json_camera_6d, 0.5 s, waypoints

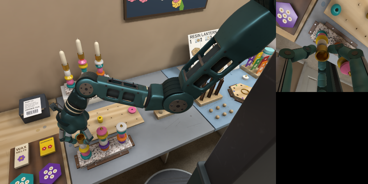R -212 169 650, -2 73 69, 87 -33 37, 29, tips 0 -23 152, 20 11 152, -20 12 152. Base. Camera 730, 3 -73 -68
{"arm": {"position": [-0.212, 0.169, 0.650], "rotation": [-0.498, -0.605, 0.621, 0.867, -0.328, 0.374], "gripper": 0.029, "thumb": [0.000, -0.023, 0.152], "index": [0.020, 0.011, 0.152], "middle": [-0.020, 0.012, 0.152]}, "base": [0.000, 0.000, 0.000]}

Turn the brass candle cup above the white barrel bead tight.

{"arm": {"position": [-0.213, 0.169, 0.651], "rotation": [-0.991, 0.064, -0.115, -0.127, -0.686, 0.716], "gripper": 0.030, "thumb": [0.000, -0.023, 0.152], "index": [0.020, 0.012, 0.152], "middle": [-0.021, 0.012, 0.152]}, "base": [0.000, 0.000, 0.001]}
